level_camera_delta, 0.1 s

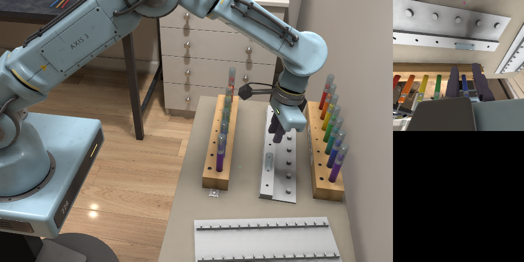R 182 574 644, -18 98 -7, 16 -4 -99, 23. Camera 684, 0 67 74, 100 -1 0

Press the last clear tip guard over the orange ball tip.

R498497499498482503500
